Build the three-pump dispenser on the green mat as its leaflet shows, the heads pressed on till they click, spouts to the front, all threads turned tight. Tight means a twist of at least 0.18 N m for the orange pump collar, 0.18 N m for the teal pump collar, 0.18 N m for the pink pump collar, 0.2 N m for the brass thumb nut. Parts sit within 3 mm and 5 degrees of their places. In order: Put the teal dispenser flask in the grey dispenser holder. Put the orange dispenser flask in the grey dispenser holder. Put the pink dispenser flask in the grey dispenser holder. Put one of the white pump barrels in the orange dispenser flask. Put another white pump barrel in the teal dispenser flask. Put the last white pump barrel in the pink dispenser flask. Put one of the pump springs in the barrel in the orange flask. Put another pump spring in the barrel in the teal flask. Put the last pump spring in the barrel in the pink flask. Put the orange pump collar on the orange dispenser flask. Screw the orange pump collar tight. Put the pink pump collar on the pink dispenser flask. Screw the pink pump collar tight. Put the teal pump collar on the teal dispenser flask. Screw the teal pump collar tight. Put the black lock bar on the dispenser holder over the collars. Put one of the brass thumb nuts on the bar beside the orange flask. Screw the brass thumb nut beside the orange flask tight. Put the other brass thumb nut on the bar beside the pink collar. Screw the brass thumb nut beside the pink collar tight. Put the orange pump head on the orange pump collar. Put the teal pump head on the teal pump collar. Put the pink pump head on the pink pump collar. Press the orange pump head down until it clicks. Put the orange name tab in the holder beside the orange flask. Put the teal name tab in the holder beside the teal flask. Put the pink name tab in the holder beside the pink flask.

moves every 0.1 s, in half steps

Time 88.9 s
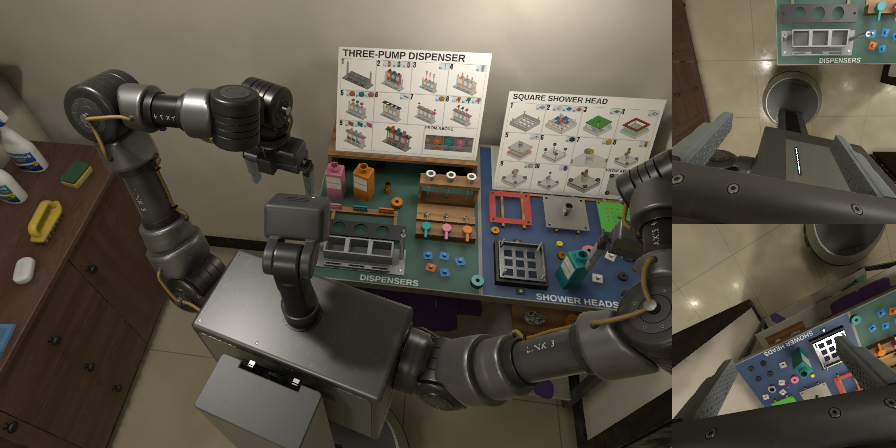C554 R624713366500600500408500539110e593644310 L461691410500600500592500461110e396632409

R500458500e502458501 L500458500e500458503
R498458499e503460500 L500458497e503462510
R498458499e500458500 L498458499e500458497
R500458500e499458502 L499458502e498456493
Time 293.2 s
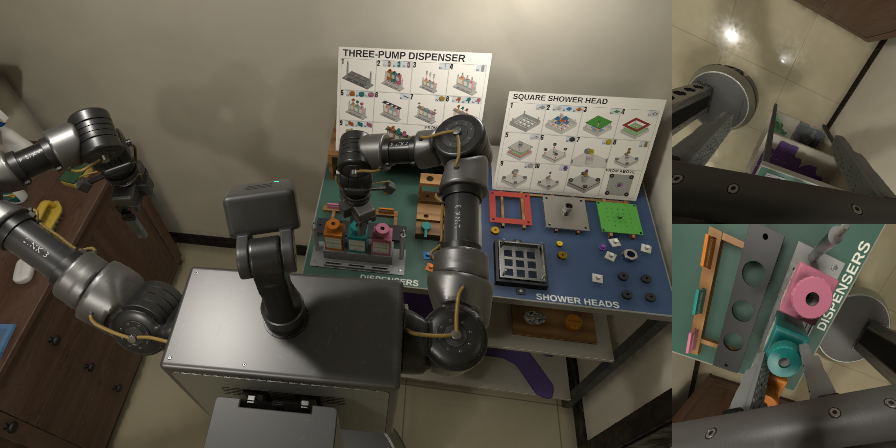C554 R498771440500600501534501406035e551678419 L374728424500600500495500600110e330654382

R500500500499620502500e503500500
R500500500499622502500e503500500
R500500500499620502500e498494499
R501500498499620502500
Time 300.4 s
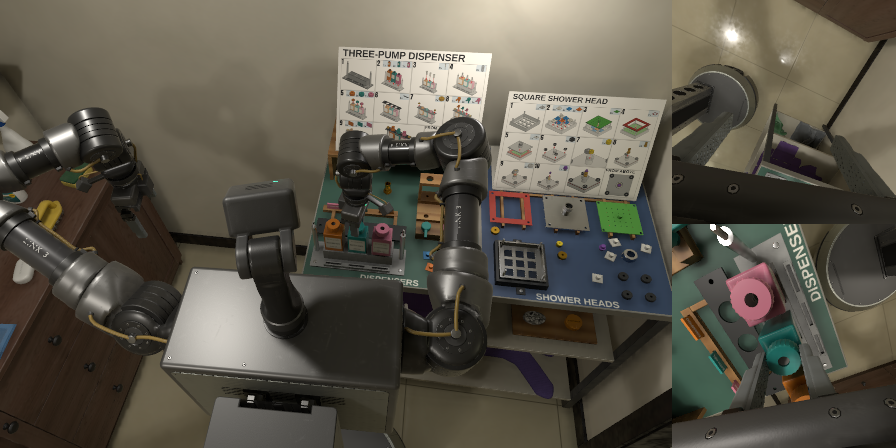C554 R498771440500600500464500407035e551679420 L374728424500600500495500600110e330654382

hold
hold
R500500500500512500500
R500500500500524500500
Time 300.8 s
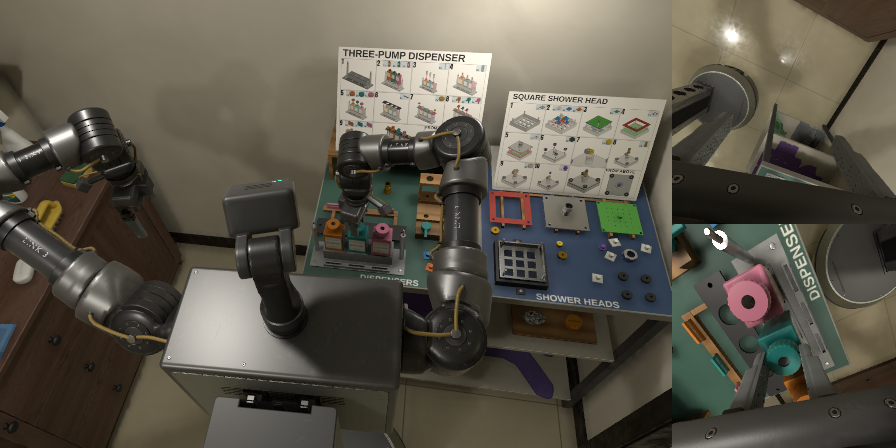C554 R498771440500600500459500409034e551679420 L374728424500600500495500600110e330654382

R500500500500520500500
hold
hold
R501500498500504500512
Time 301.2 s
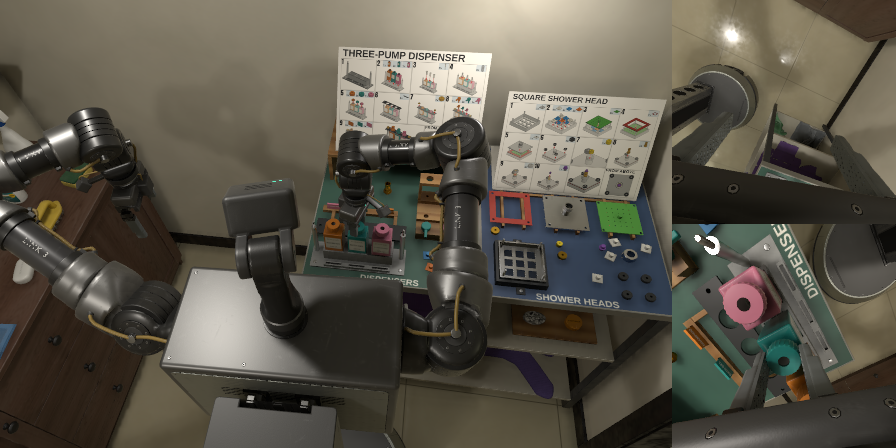C554 R498771440500600500455500411034e551679420 L374728424500600500495500600110e330654382

hold
hold
hold
hold
hold
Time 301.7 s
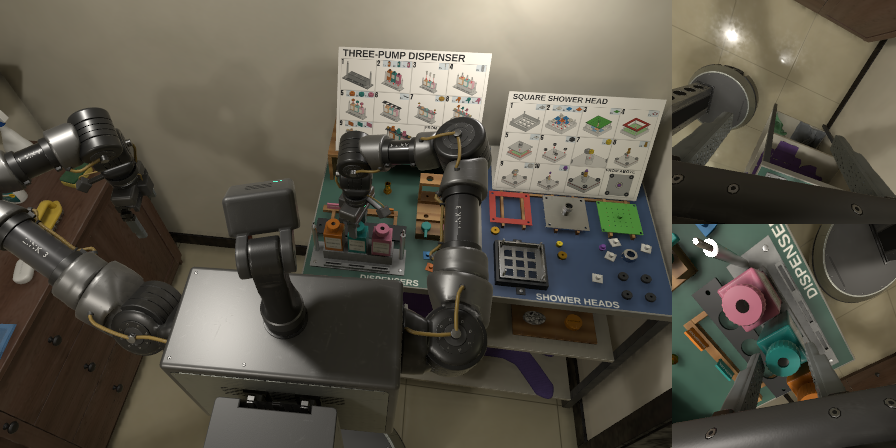C554 R498771440500600500453500412047e551679420 L374728423500600500495500600110e330654382

R500478500e499474494
R500458500e496448489
R501458508500496500500e497456490
R502468521500492500530e496476495
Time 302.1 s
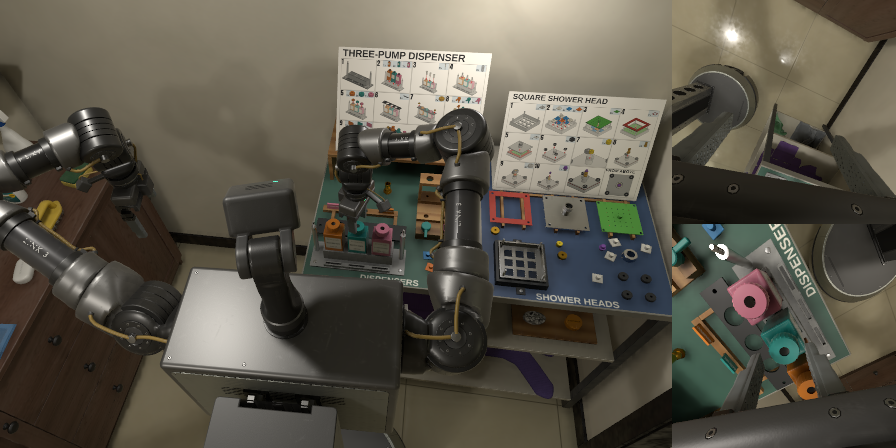C554 R498765440500600501454500411047e551672418 L374728423500600500495500600110e330654382

R506480552500482500500e487484498
R510490577500474500500
R510510583500472500500
R508532573500472500500
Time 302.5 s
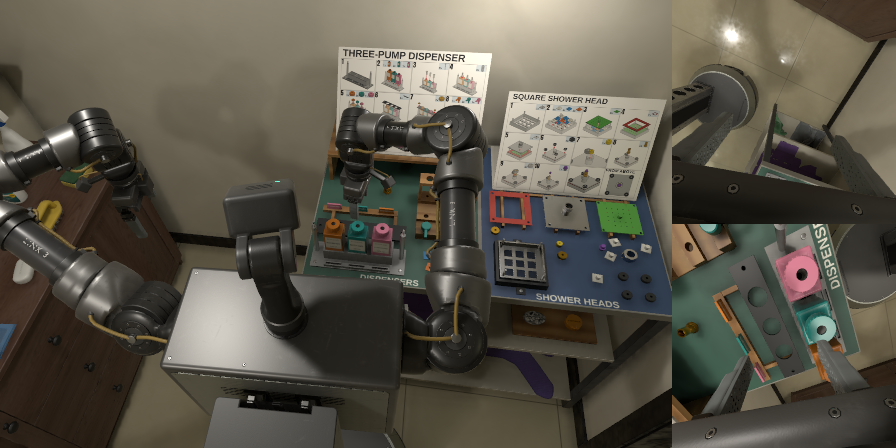C554 R500763454499600500469500405077e546671419 L374728424500600500495500600110e330654382

R504560548500476500500
R504584525503480500500
R503598510503486500500
R500598503e483564510
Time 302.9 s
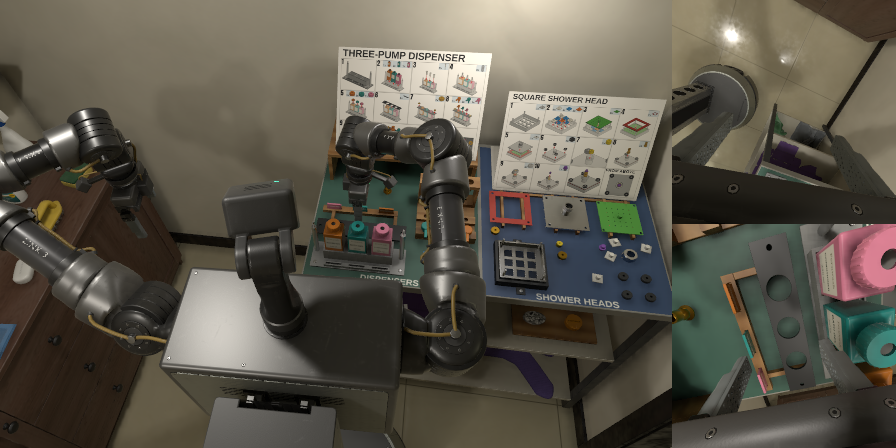C554 R501779461500600500484500401077e541683421 L374728423500600500495500600110e330654382

R500578500
R498552499
R498526499
hold
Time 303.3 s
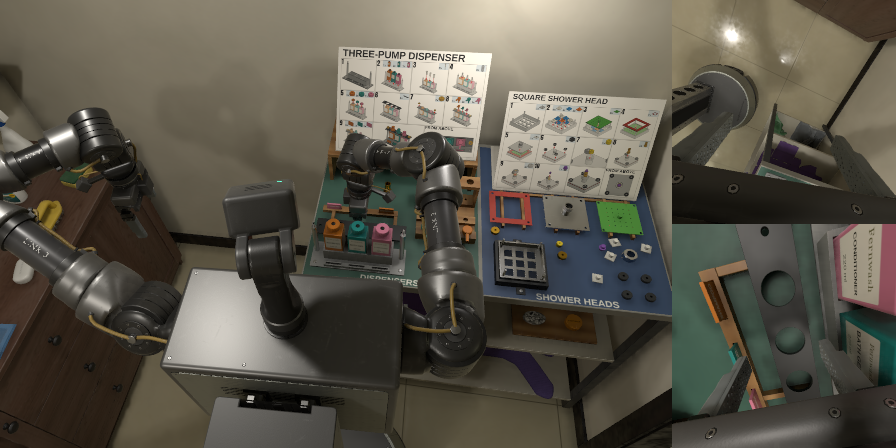C554 R500792461500600500485500401077e538691422 L374728424500600500495500600110e330654382

hold
hold
R500514500
R500528500
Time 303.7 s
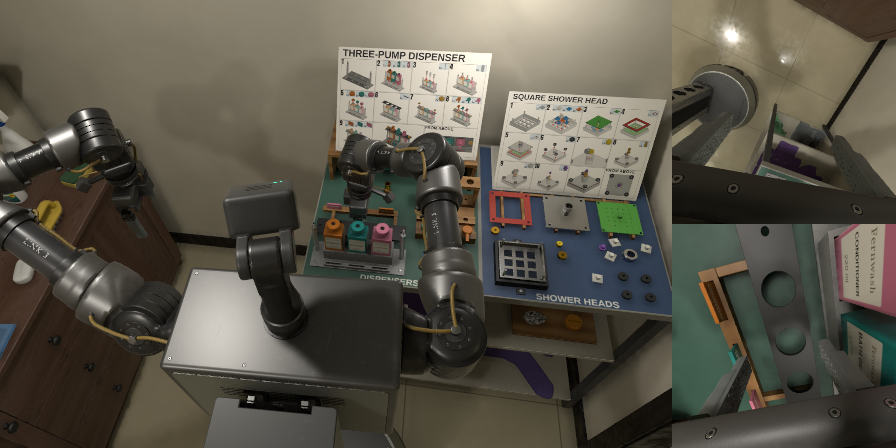C554 R501792461500600501484501401077e538692422 L374728423500600500495500600110e330654382

R500536497
R500536500
R500534500
R500524500
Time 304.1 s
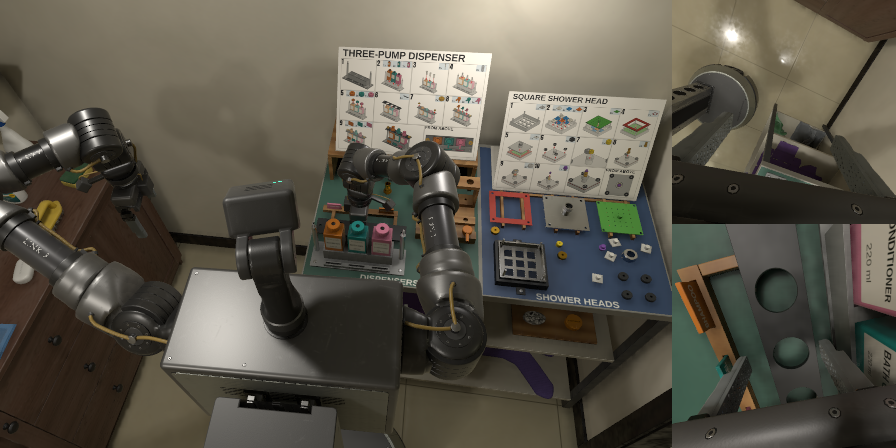C554 R500801461500600501484500401077e537698423 L374728424500600500495500600110e330654382

R501512498
R501504498
hold
R500500500500500500474
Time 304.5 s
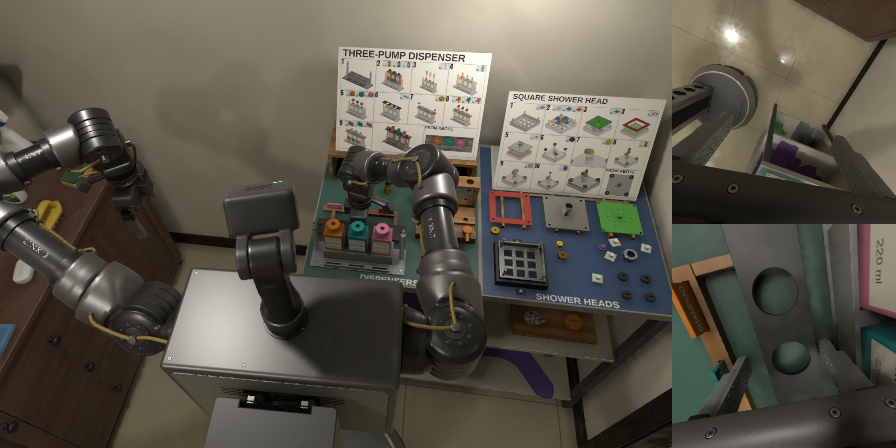C554 R501802461500600501484501401077e537699423 L374728423500600500495500600110e330654382

hold
hold
hold
hold
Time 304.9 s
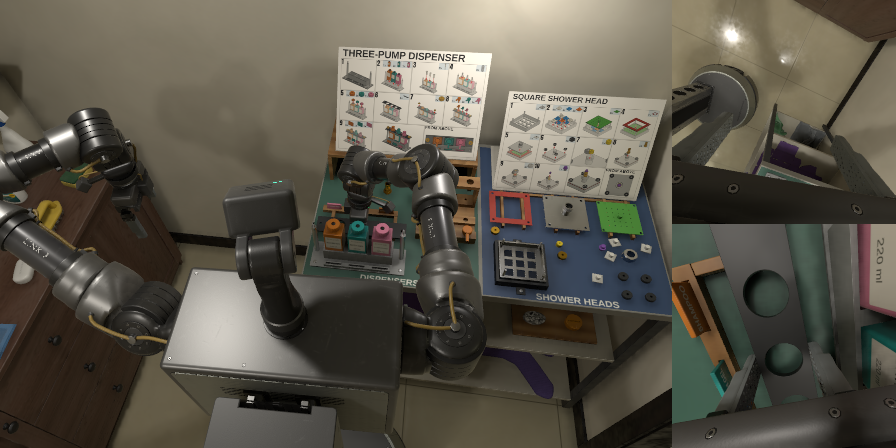C554 R500802461500600501484500401054e537700423 L374728424500600500495500600110e330654382

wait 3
R500476500
R500450500
R503422500e514438498
R502402497e516422495
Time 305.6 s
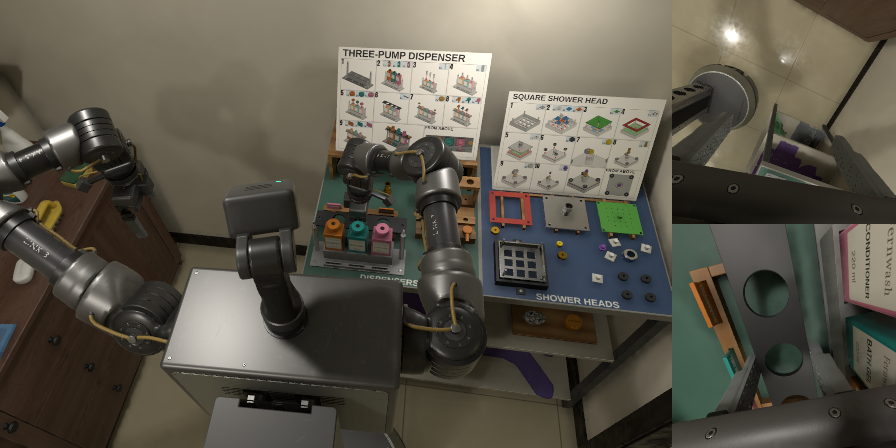C554 R501793461500600501484501401054e539692422 L374728424500600500495500600110e330654382

R502390491e519420492
R498390483e520422487
R497394470e523422482
R496404455e527428480
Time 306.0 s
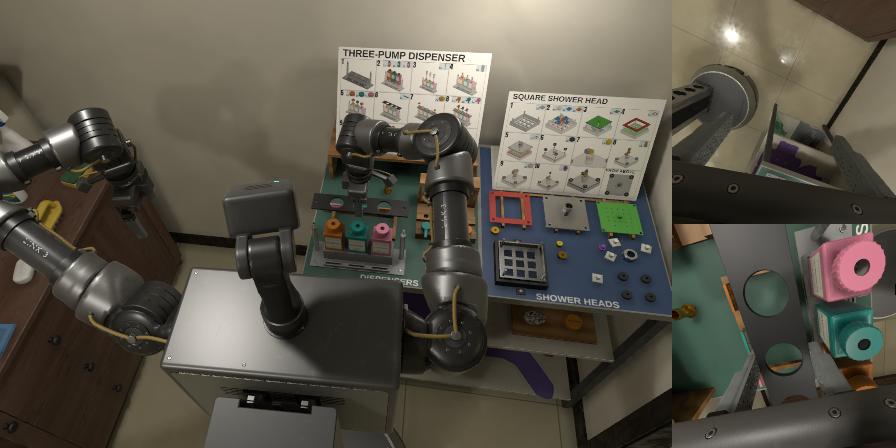C554 R500769458500600501484501401054e543675420 L374728424500600500495500600110e330654382

R494426438e532444481
R494456428e529462484
R495494434e522492494
R494524448e513514502
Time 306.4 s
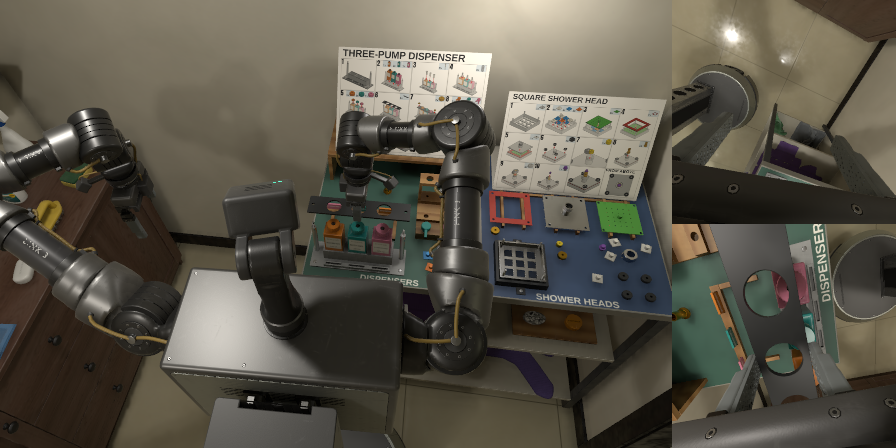C554 R499759444500600501484501401054e550666417 L374728423500600500495500600110e330654382

R494536468e505522506
R498532486e501518506
R501518496
hold
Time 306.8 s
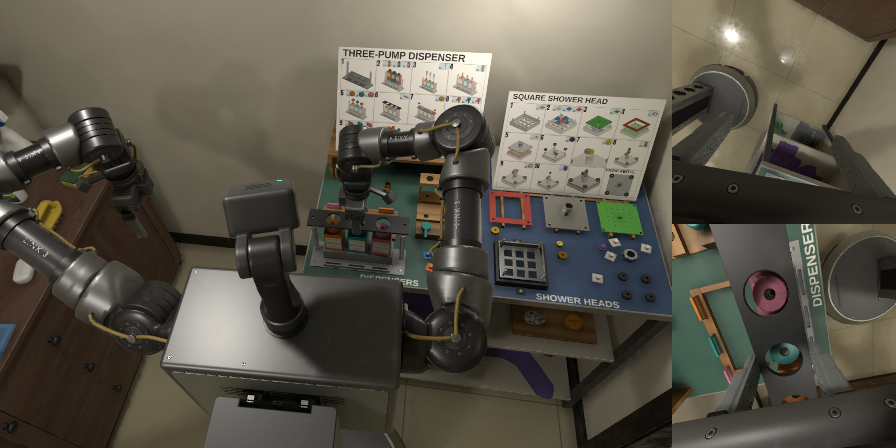C554 R499766440500600500484500401054e550670418 L374728424500600500495500600110e330654382

hold
R498512499
R497524500
R497524500
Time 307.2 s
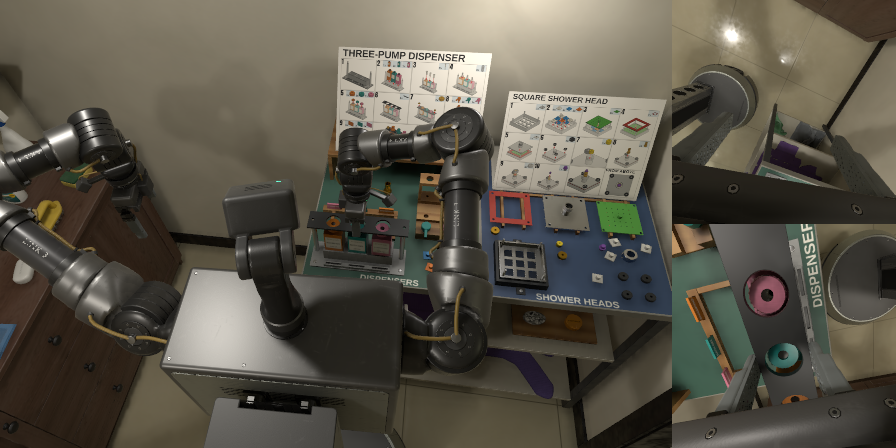C554 R498768440500600501484501401054e550672418 L374728423500600500495500600110e330654382

R500518500
R500510500
hold
hold
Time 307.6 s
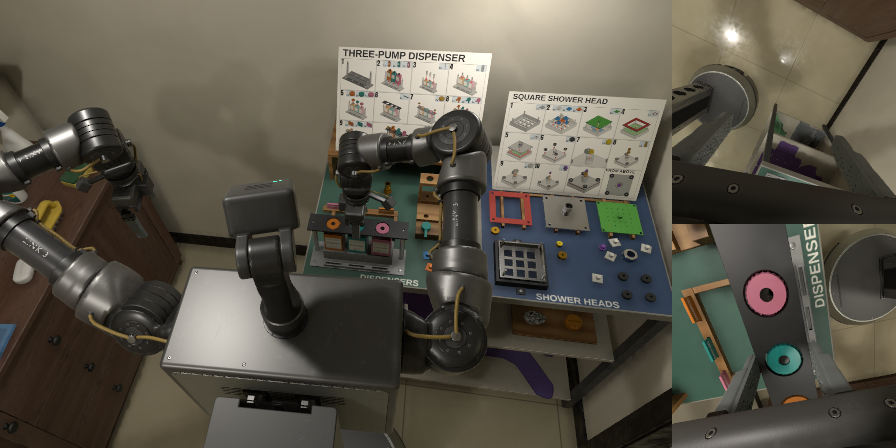C554 R498771440500600501484501401054e549674419 L374728424500600500495500600110e330654382

hold
R500508500
R501518498
R501522498
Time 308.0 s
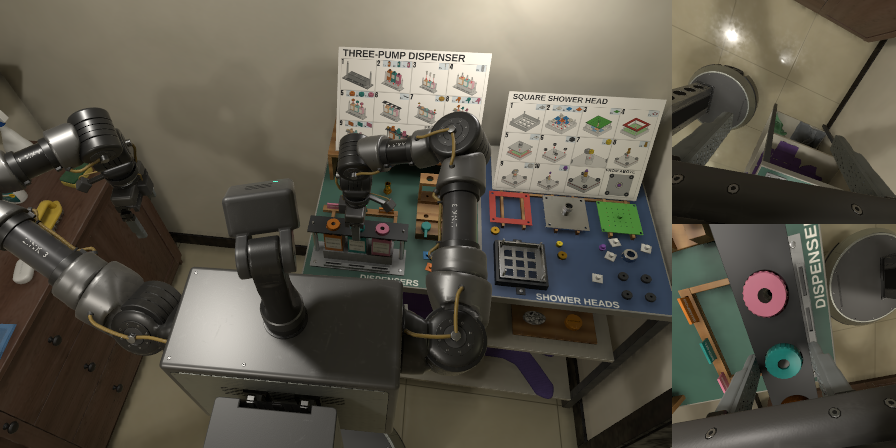C554 R498773440500600501484501401054e549675419 L374728424500600500495500600110e330654382

R500518500
R500510500
hold
hold
R501500498500500500511
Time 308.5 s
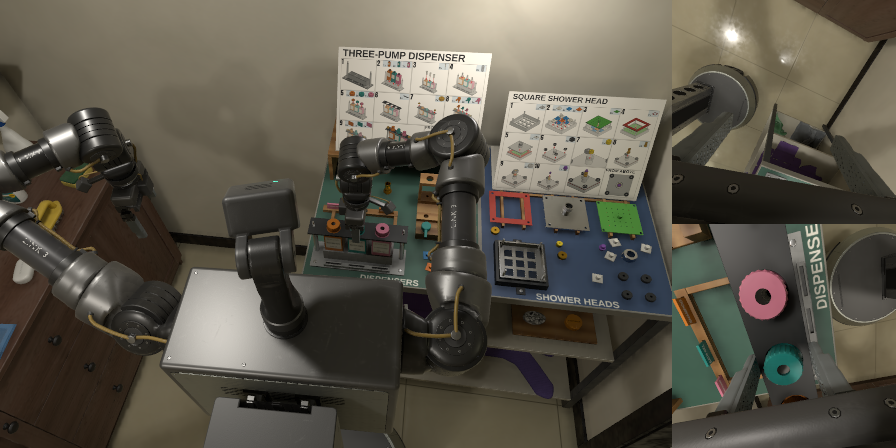C554 R498775440500600501484501401054e549677420 L374728423500600500495500600110e330654382

hold
R500500500
hold
hold
hold
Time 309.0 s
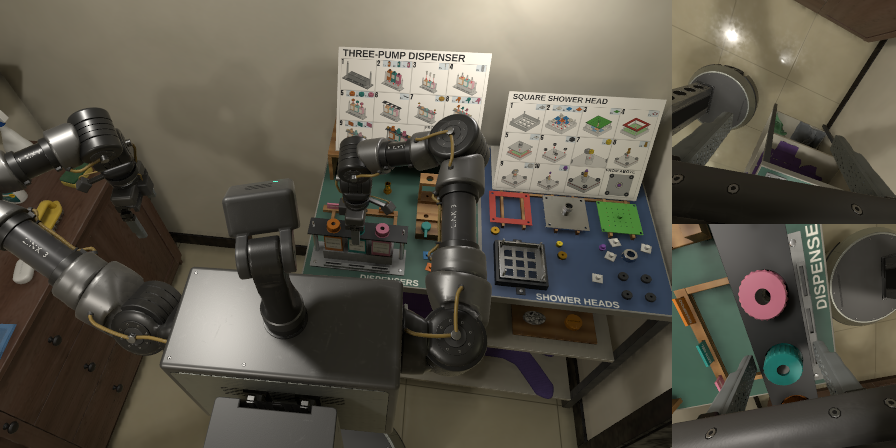C554 R498775440500600501484501401065e549677420 L374728423500600500495500600110e330654382

R503478500
R506454499500496500500
R524434498500492500500e523448482
R544428495500488500480e542440474
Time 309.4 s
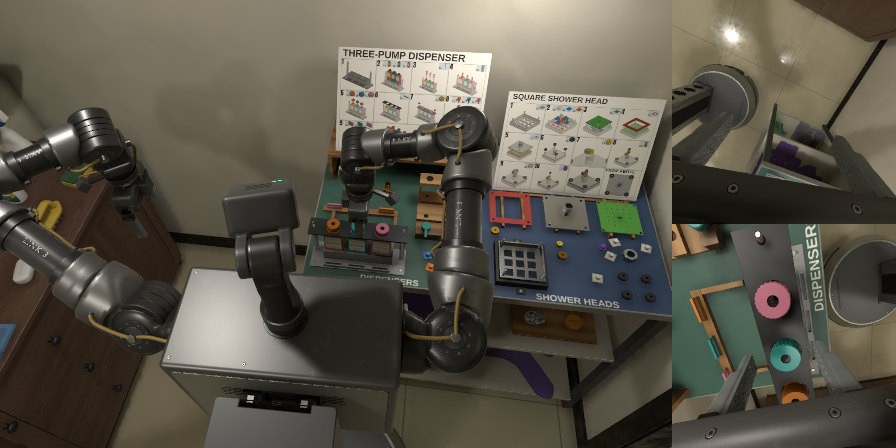C554 R501765439500600501488501401065e552671418 L374728424500600500495500600110e330654382

R571434496500484500500e565446466
R591448496499482502500e579456462
R605462497499482502500e587468458
R609474495500482500500
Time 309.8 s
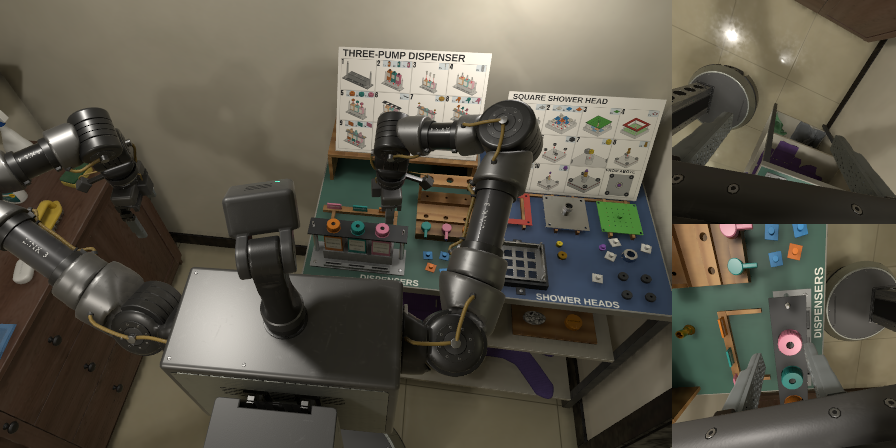C554 R521754438499600501502501400045e568661409 L374728424500600500495500600110e330654382

R609484495498482499500
R609488495498482499500
R611494496501482498500
R612500494501482498500
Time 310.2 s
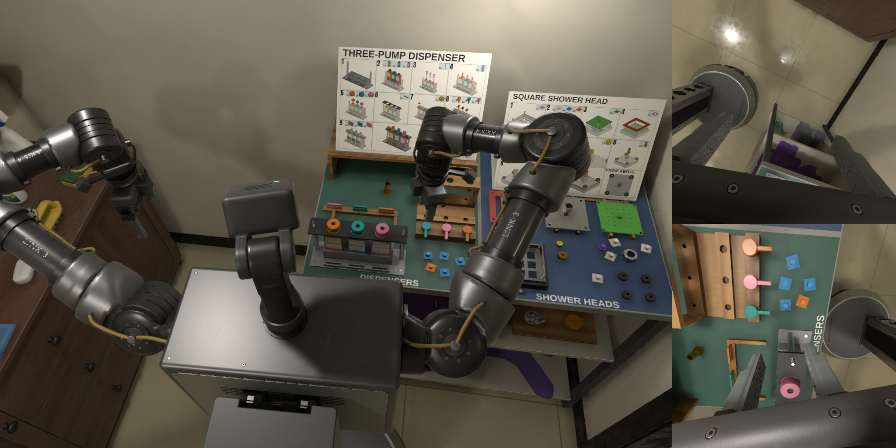C554 R545752437499600501515501401045e586660399 L374728424500600500495500600110e330654382

R612502494500482500500e564504451
R612506494500482500500e557502450
R612510494500482500500
R609512495501484498500
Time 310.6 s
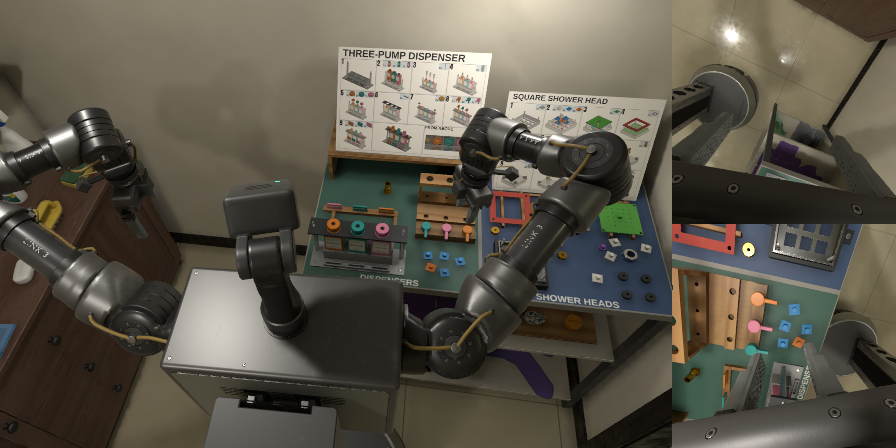C554 R569754436498600500528501404045e599662388 L374728423500600500495500600110e330654382

R608516496500484497500
R609518495500482497500e543530462
R609522495500482500500
R608526496500482500500
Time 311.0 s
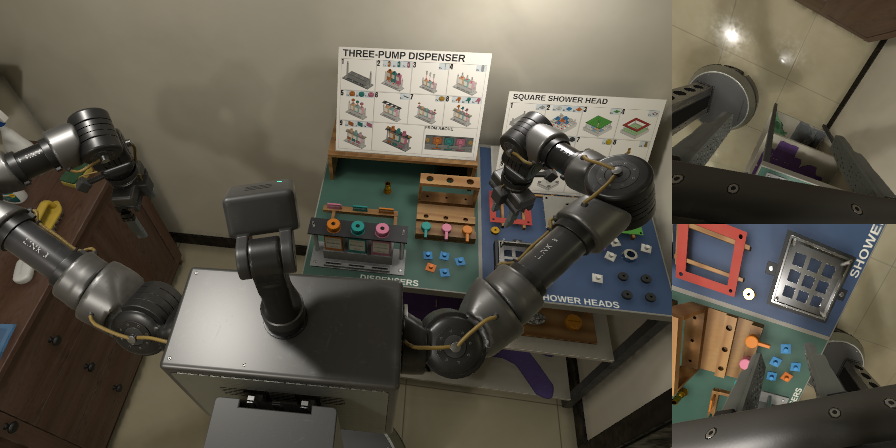C554 R593758435499600500540501408045e609668380 L374728423500600500495500600110e330654382

R608528496501482498500
R606532495501482498500e526536479
R604536495501482498500e521538486
R602542497501482498500e516542492
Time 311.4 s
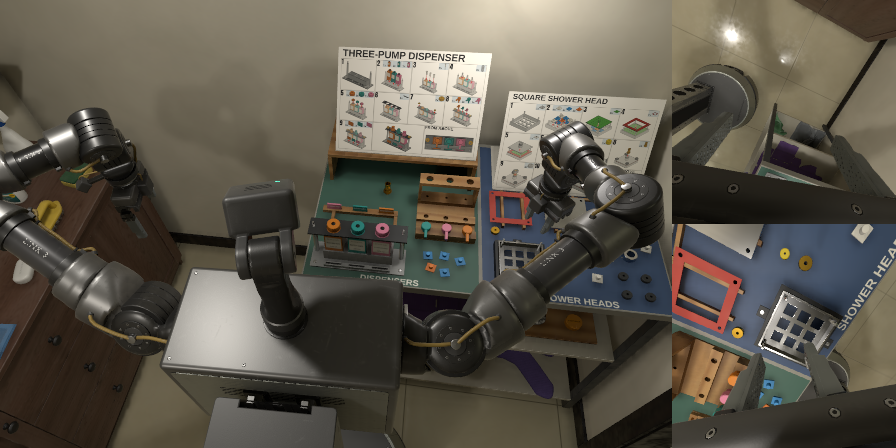C554 R615765433499600500552501415045e614675375 L374728423500600500495500600110e330654382

R597548498501482498500e510550503
R595556496501482498500e506556509
R587566498501480498500e500562517
R574576498501482498500e488566526
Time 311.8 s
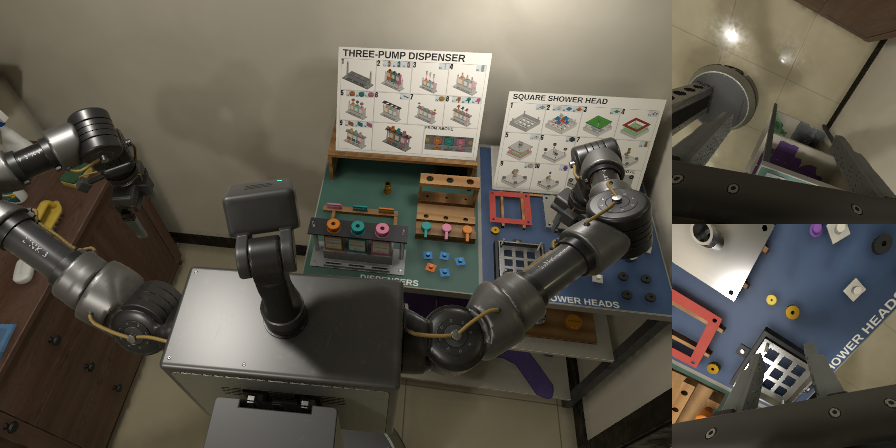C554 R635778432499600500564501423045e615686377 L374728423500600500495500600110e330654382

R551586498501484498500e488566526
R527586500501488498500e488564523
R510572503e488550519
R502554501
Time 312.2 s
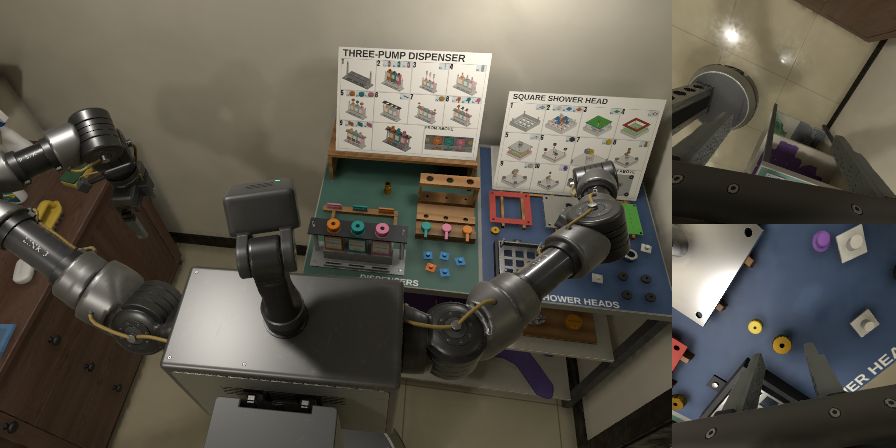C554 R641795432499600500569501427045e612700383 L374728424500600500495500600110e330654382

R498524503
hold
hold
hold
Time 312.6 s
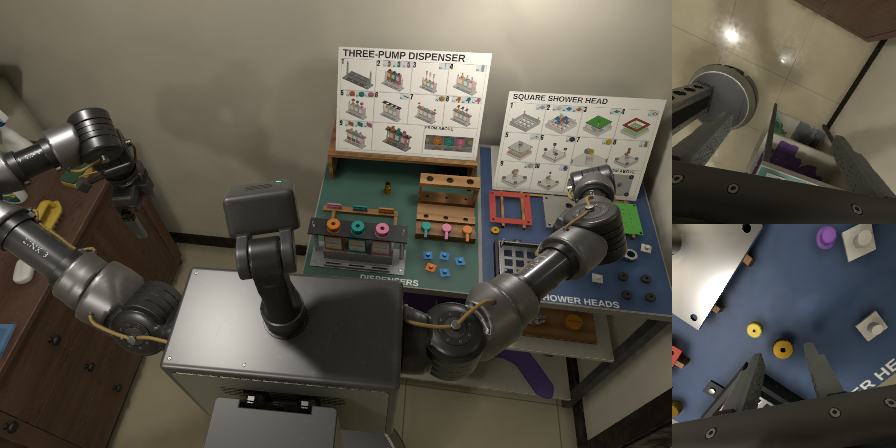C554 R641797432499600501568501427045e612702383 L374728423500600500495500600110e330654382

R499500502
hold
R499500502
R499500502
hold
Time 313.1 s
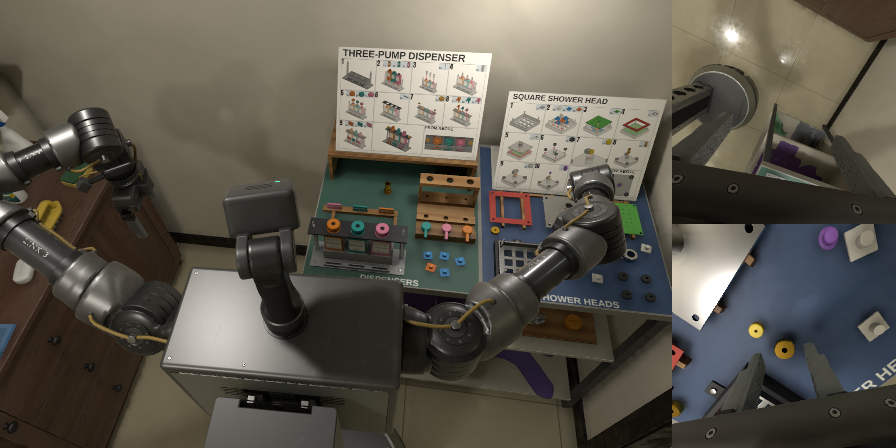C554 R641797433499600501568501427045e611702383 L374728423500600500495500600110e330654382

hold
R498514499500498500491
R498528499
R498532499
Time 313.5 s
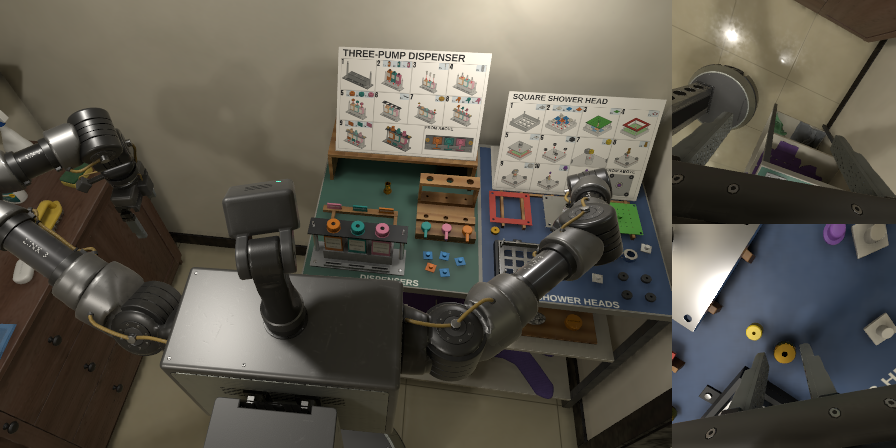C554 R640801432499600500569501428036e611704384 L374728423500600500495500600110e330654382

R500526500
R500516500
hold
hold
R498498499500500500484
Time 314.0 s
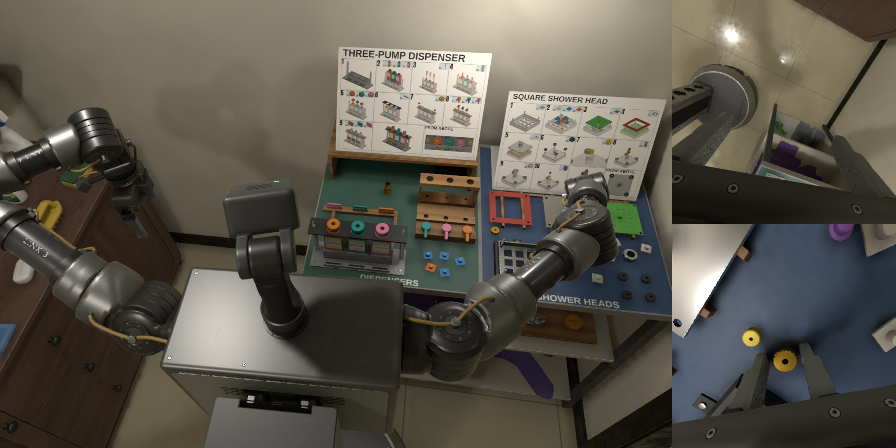C554 R640804432499600501569501428036e610707385 L374728423500600500495500600110e330654382

hold
hold
hold
hold
R500500500500500500495
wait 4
R501500498
hold
hold
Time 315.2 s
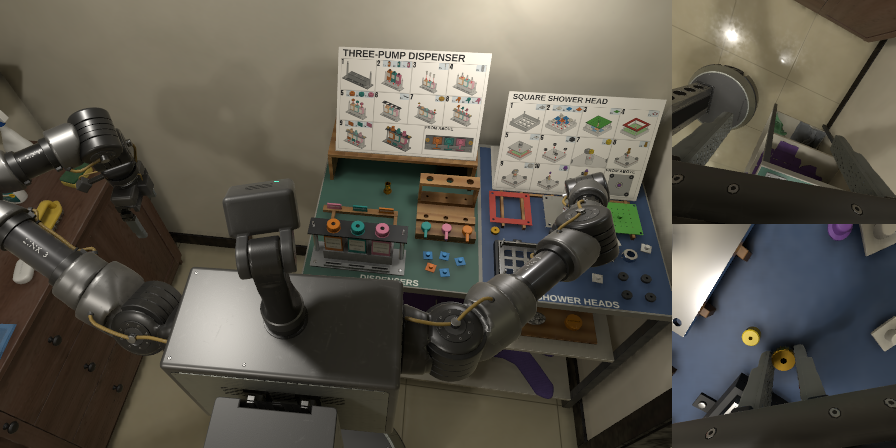C554 R640804432499600501569501428024e610706385 L374728423500600500495500600110e330654382

hold
R500478500
R500452500
R498424499500498500500
R494404498500492500500
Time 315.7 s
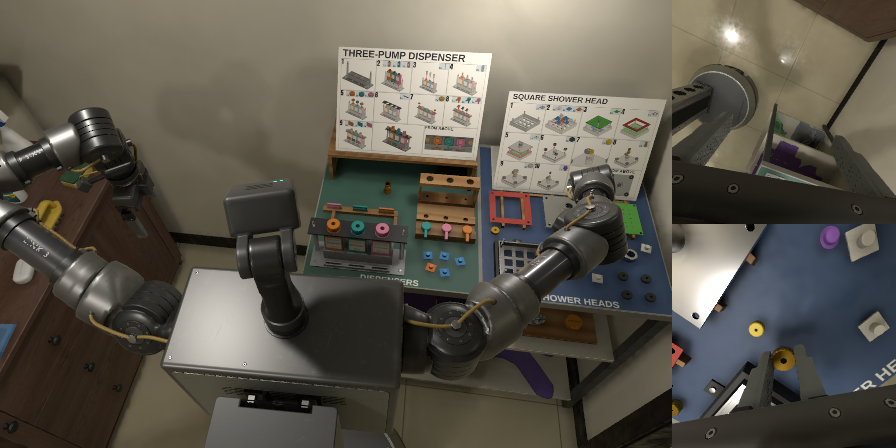C554 R641795432500600501569501428024e612700382 L374728424500600500495500600110e330654382

R478400499500476500500
R459410502499460502500
R436420505500450500500
R418430506498446499500
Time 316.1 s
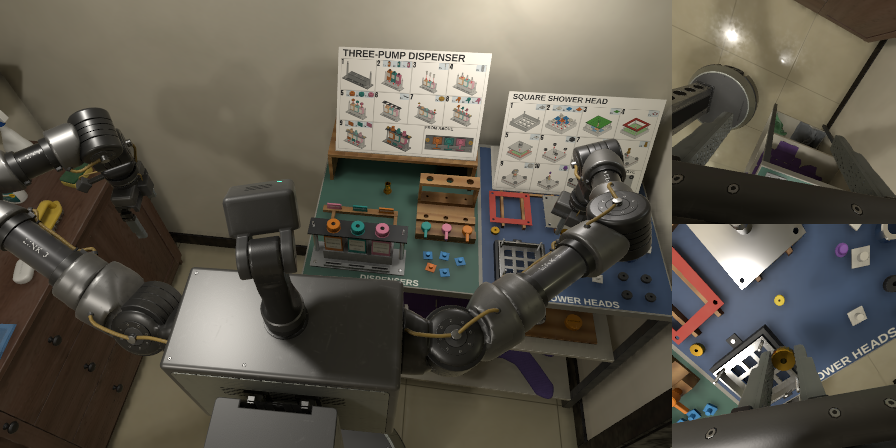C554 R632775433500600501586501448024e616686376 L374728423500600500495500600110e330654382

R406438505497446500500
R402446507499446502500e492458501
R398454506499444502500e489462504
R398460506499446502500e484464511
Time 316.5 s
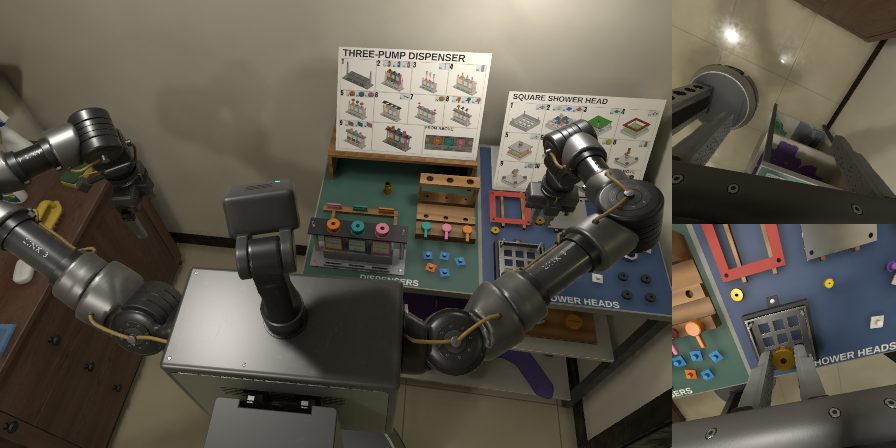C554 R612763434500600500599500487024e615677375 L374728423500600500495500600110e330654382

R394462508502446501500
R391466508500446500500
R391468508499446502500
R391472508499446502500
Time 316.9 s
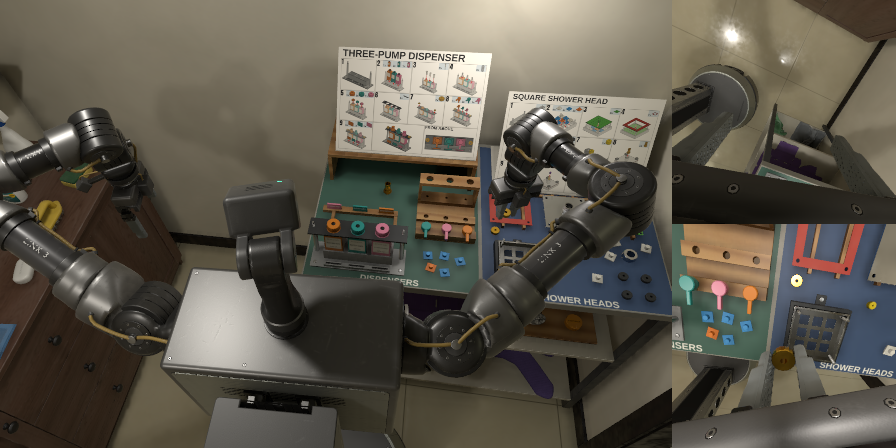C554 R589755436500600501596500527024e609671380 L374728423500600500495500600110e330654382

R392474507500446500500e458462536
R392476507500446500500e447448538
R391478505499446502500
R390478507499446502500
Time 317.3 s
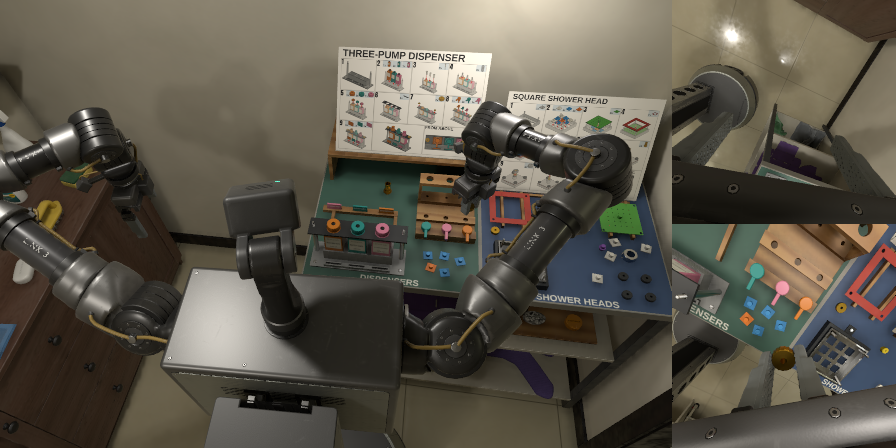C554 R566750437500600500577500564024e599662389 L374728423500600500495500600110e330654382

R391480508499448502500
R394484508500448500500
R392486507502446501500e429476542
R391488505502446501500e426478539
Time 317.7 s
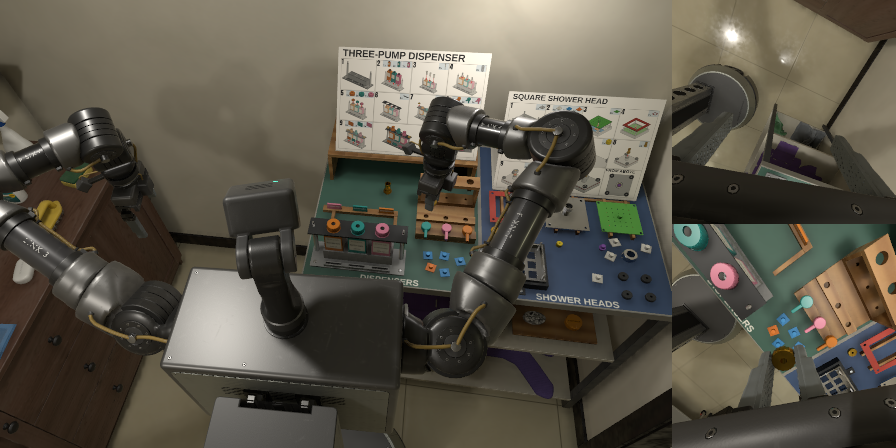C554 R542746439500600500546500589024e584657399 L374728424500600500495500600110e330654382

R390490507500446500500e421482538
R391492508499446502500e415486536
R391494508499448502500
R391496508502448501500
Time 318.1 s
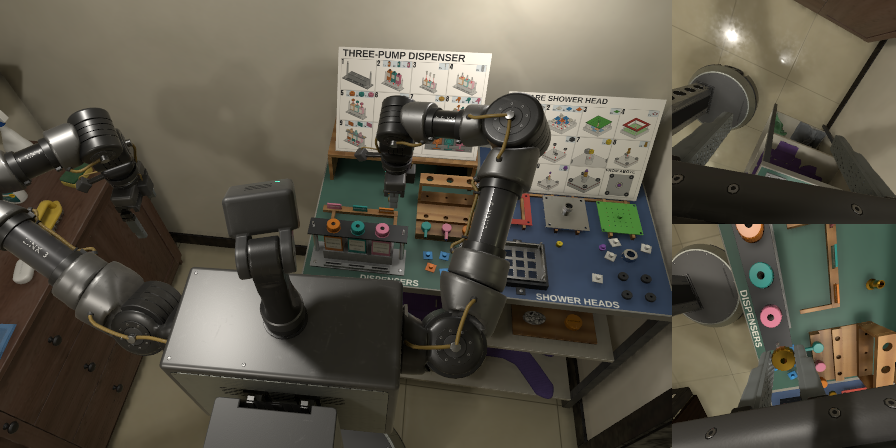C554 R518745441500600500507500600024e566654407 L374728424500600500495500600110e330654382

R390500507502446501500
R391504505500446500500e407508528
R390510507500446500500e402512524
R392516507502446501500
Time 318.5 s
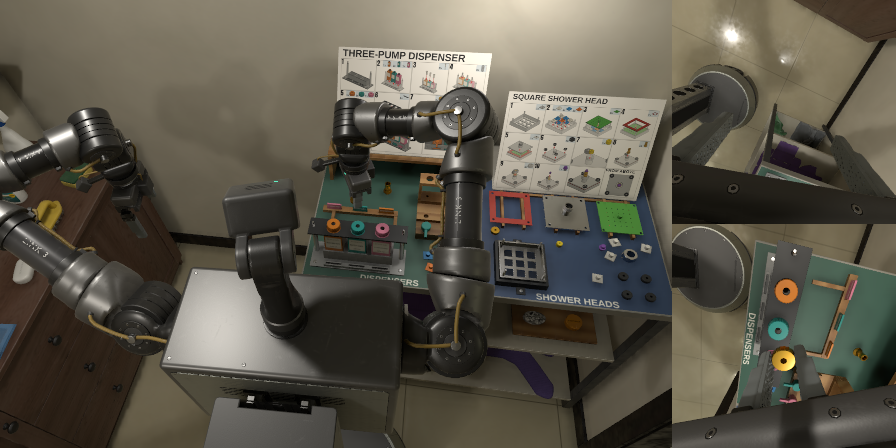C554 R494745443500600500467500595024e545655412 L374728423500600500495500600110e330654382

R394526508502446501500
R400536507502448501500
R416548505500450500500
R438556503502456501500
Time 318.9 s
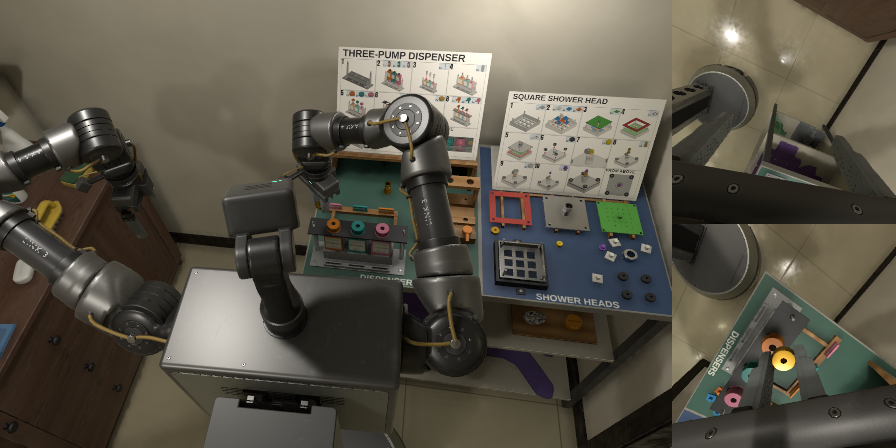C554 R473753444500600500433500575024e524660415 L374728423500600500495500600110e330654382

R466550502502470501500
R489534502502482501500
R499516502
R503504500500498500500
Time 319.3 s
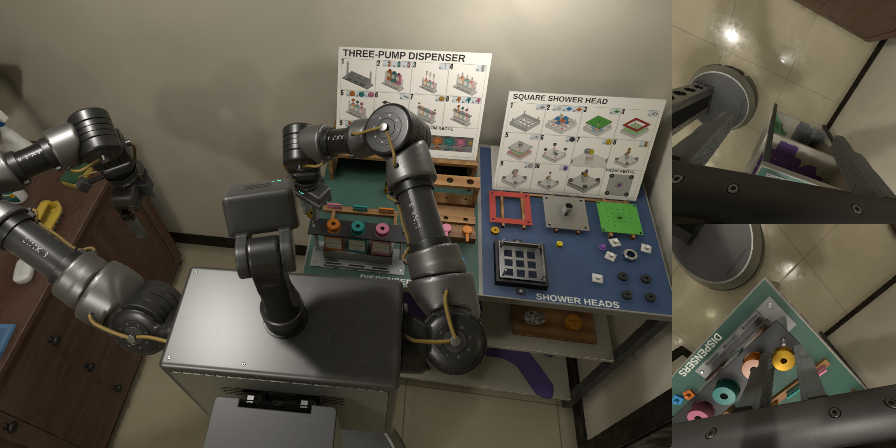C554 R468761445499600501422499563024e519665416 L374728424500600500495500600110e330654382

hold
hold
R500518500
R500534500
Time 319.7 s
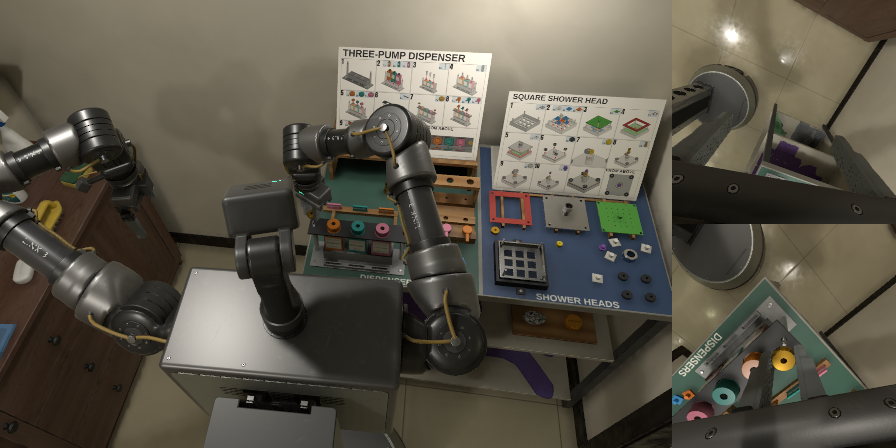C554 R468762444499600500422499563024e518666416 L374728423500600500495500600110e330654382

R500536500
R500526500
R500514500
hold
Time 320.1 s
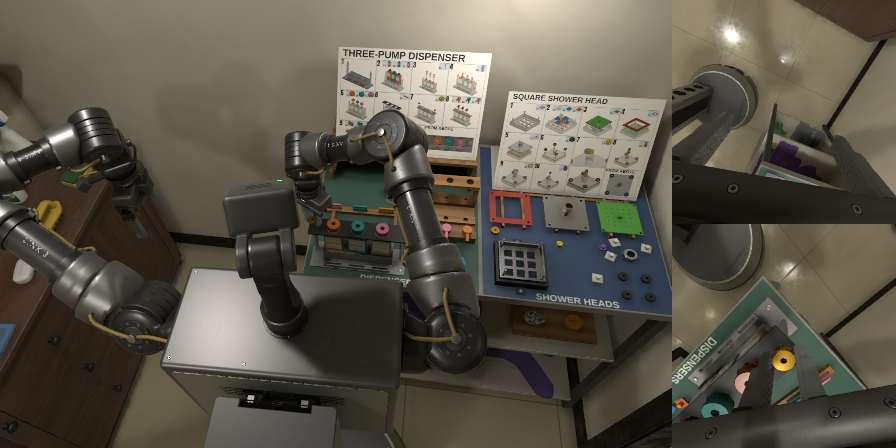C554 R468769445499600500422499563024e518670417 L374728424500600500495500600110e330654382

hold
hold
R500508500
R500516500500506500500
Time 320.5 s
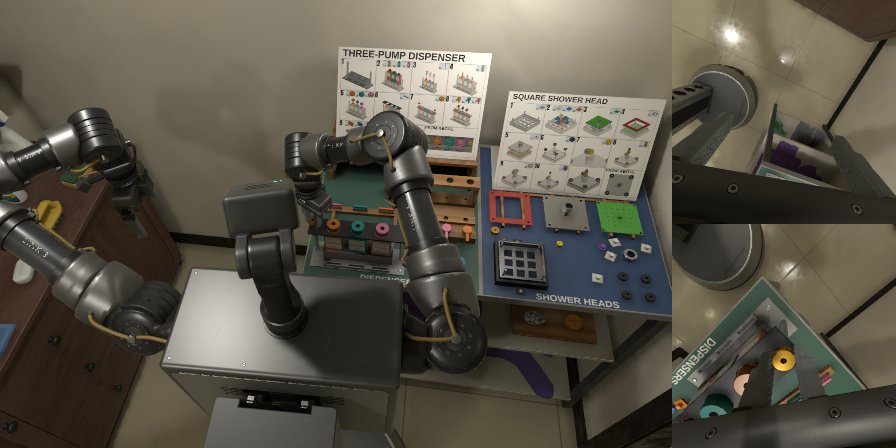C554 R468769445499600500422499563024e517670417 L374728423500600500495500600110e330654382

R500512500500530500500
R500504500500560500500
R501500498500590500500
R500498500500610500500
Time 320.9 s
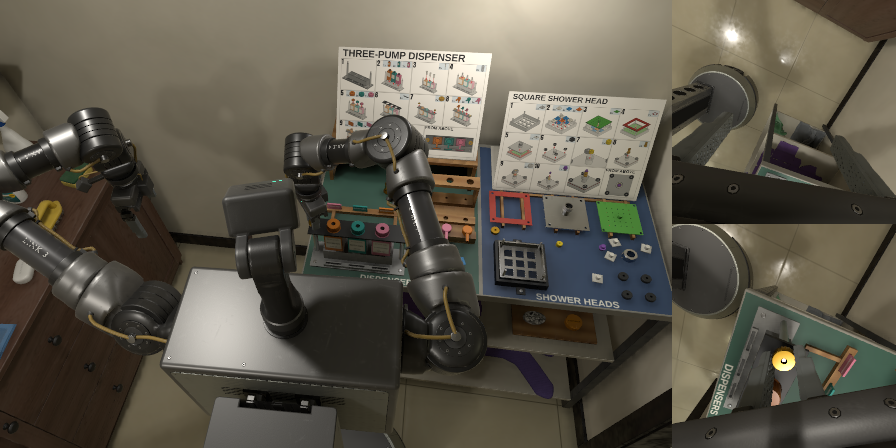C554 R468771444500600500464500593023e519674419 L374728424500600500495500600110e330654382

R500498500499616502500
R500498500499618502500
R500498500500620500500
R500500500500622500500e503512502
